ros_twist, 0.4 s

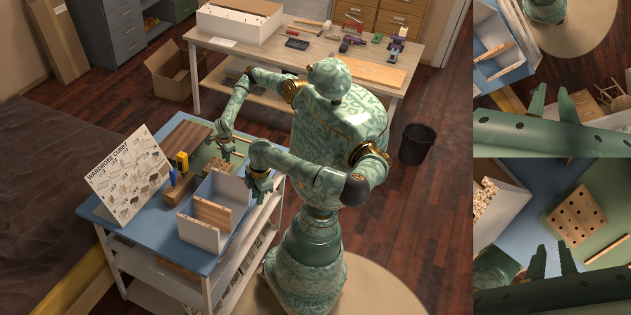R 296 -401 155, -1 0 -100, 11 -99 0, 22. L 432 154 501, 3 1 -100, 2 100 1, 22. Base. Camera 899 945 1562, -32 -65 -69, -90 44 0

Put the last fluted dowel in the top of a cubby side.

right_twist: {linear: {x: 0.004, y: -0.235, z: -0.105}, angular: {x: 0.00, y: 0.02, z: -0.67}}
right_gripper: {position: 0.022}
left_twist: {linear: {x: 0.000, y: 0.000, z: 0.000}, angular: {x: 0.00, y: 0.00, z: 0.00}}
left_gripper: {position: 0.022}
cmd_vel: {linear: {x: 0.000, y: 0.000}, angular: {z: 0.000}}
